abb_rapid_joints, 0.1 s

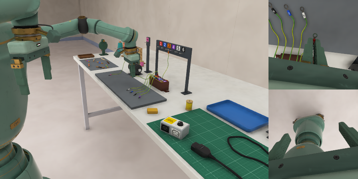R joints 129 41 -83 125 -103 121 -135, 386 -142 215, 0 0 -100, 0 -100 0, 110. L joints 124 52 -118 82 126 -93 83, 603 387 71, 8 5 -100, -48 87 1, 4. Torso joints 199. Base. Camera 719 -647 416, -10 92 -38, 99 10 0
T_ROB_R: MoveAbsJ [129.5,40.9,-83.4,124.5,-103.1,120.6,-134.7], vmax, fine, tool0;
T_ROB_R: g_MoveTo 110.0;
T_ROB_L: MoveAbsJ [124.4,52.1,-117.6,81.5,126.5,-92.6,82.9], vmax, fine, tool0;
T_ROB_L: g_MoveTo 4.3;
Set_torso [199.1];
Set_base [0.0,0.0,0.0];

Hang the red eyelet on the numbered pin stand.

T_ROB_L: MoveAbsJ [127.4,51.9,-112.3,80.3,126.0,-100.2,62.3], vmax, fine, tool0;
T_ROB_L: g_MoveTo 0.0;
Set_base [-0.2,-0.1,0.0];
